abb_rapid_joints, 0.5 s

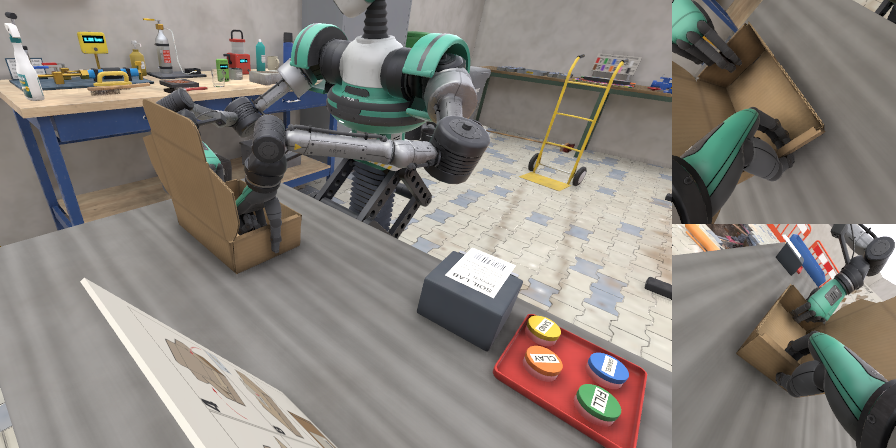R joints 53 23 -37 85 77 -80 -58, 539 -34 40, 13 12 -98, -4 99 11, 4, tips 14 42 123, 24 62 124, 6 61 124, -10 43 56, -22 42 51. L joints 74 41 -66 82 85 -86 -53, 533 192 25, 0 36 -93, 1 93 36, 8, tips 15 -32 123, 22 -55 122, 6 -55 122, -10 -43 56, -22 -42 50. Torso joints 238. Base. Camera 871 670 409, -64 -59 -49, -70 71 7
T_ROB_R: MoveAbsJ [52.9,23.2,-37.4,85.3,76.7,-79.7,-58.0], vmax, fine, tool0;
T_ROB_R: g_MoveTo 4.4;
T_ROB_R: Set_thumb [14.5,42.1,123.2];
T_ROB_R: Set_index [23.6,61.8,124.0];
T_ROB_R: Set_middle [6.1,61.4,124.1];
T_ROB_R: Set_ring [-9.8,43.0,56.1];
T_ROB_R: Set_little [-21.9,41.7,50.9];
T_ROB_L: MoveAbsJ [74.3,41.1,-66.2,82.3,84.6,-86.1,-53.3], vmax, fine, tool0;
T_ROB_L: g_MoveTo 7.6;
T_ROB_L: Set_thumb [14.6,-32.3,123.1];
T_ROB_L: Set_index [22.2,-54.6,122.2];
T_ROB_L: Set_middle [6.3,-55.3,121.6];
T_ROB_L: Set_ring [-10.1,-43.1,56.4];
T_ROB_L: Set_little [-21.6,-41.7,50.4];
Set_torso [238.1];
Set_base [0.0,0.0,0.0];

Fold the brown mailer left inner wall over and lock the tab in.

T_ROB_R: MoveAbsJ [52.7,23.0,-37.7,84.6,76.7,-79.6,-58.1], vmax, fine, tool0;
T_ROB_R: g_MoveTo 0.0;
T_ROB_R: Set_thumb [17.2,58.2,116.9];
T_ROB_R: Set_index [22.2,56.2,122.3];
T_ROB_R: Set_middle [5.7,55.7,121.2];
T_ROB_R: Set_ring [-10.2,42.1,56.6];
T_ROB_R: Set_little [-21.5,41.6,51.2];
T_ROB_L: MoveAbsJ [74.2,40.7,-66.6,82.1,84.2,-86.2,-53.1], vmax, fine, tool0;
T_ROB_L: g_MoveTo 22.0;
T_ROB_L: Set_thumb [15.5,-25.6,123.9];
T_ROB_L: Set_index [23.2,-63.6,124.7];
T_ROB_L: Set_middle [6.3,-64.4,124.0];
T_ROB_L: Set_ring [-10.1,-41.2,59.8];
T_ROB_L: Set_little [-21.6,-40.2,53.6];
Set_base [-0.1,0.0,0.0];
